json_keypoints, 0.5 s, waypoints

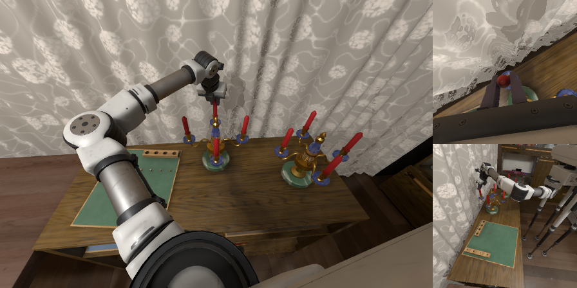R 849 -201 1054, 40 -25 -88, -52 -86 1, 19. Base. Camera 246 -23 1444, 66 -20 -73, -29 -96 0
{"arm": {"points": [801.4, -171.3, 1160.2, 859.1, -184.6, 1054.0, 838.9, -218.1, 1054.5]}, "base": [0.0, 0.0, 0.000]}

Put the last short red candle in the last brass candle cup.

{"arm": {"points": [801.3, -171.4, 1149.6, 857.8, -186.6, 1043.4, 840.0, -216.3, 1043.8]}}
